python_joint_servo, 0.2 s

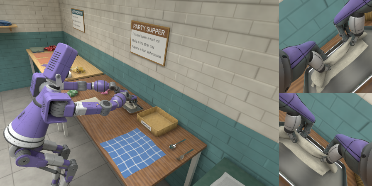R joints 106 11 -74 44 47 -38 31, 785 -47 38, 25 8 -96, 94 21 27, 4, tips 16 31 126, 22 51 126, 4 51 127, -12 47 122. L joints 103 12 -66 43 48 -41 23, 782 69 29, 21 -8 -98, -95 20 -22, 10, tips 17 -27 126, 21 -53 126, 5 -50 127, -13 -47 122. Torso joints 342. Base. Camera -117 -1212 937, 57 68 -46, 79 -61 7
right.servo_j([1.845, 0.196, -1.297, 0.772, 0.825, -0.658, 0.536])
right.gripper.move(0.004)
right.move_thumb(0.016, 0.031, 0.126)
right.move_index(0.022, 0.051, 0.126)
right.move_middle(0.004, 0.051, 0.127)
right.move_ring(-0.012, 0.047, 0.122)
left.servo_j([1.799, 0.204, -1.150, 0.748, 0.831, -0.718, 0.397])
left.gripper.move(0.010)
left.move_thumb(0.017, -0.027, 0.126)
left.move_index(0.021, -0.053, 0.126)
left.move_middle(0.005, -0.050, 0.127)
left.move_ring(-0.013, -0.047, 0.122)
torso.move(0.342)
base.move(0.000, 0.000, 0.000)

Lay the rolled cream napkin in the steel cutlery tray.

right.servo_j([1.822, 0.218, -1.302, 0.817, 0.721, -0.611, 0.619])
right.gripper.move(0.000)
right.move_thumb(0.017, 0.054, 0.119)
right.move_index(0.020, 0.041, 0.122)
right.move_middle(0.005, 0.043, 0.123)
right.move_ring(-0.012, 0.048, 0.122)
left.servo_j([1.764, 0.240, -1.158, 0.825, 0.713, -0.646, 0.492])
left.gripper.move(0.000)
left.move_thumb(0.017, -0.046, 0.121)
left.move_index(0.020, -0.042, 0.122)
left.move_middle(0.005, -0.042, 0.123)
left.move_ring(-0.013, -0.048, 0.122)
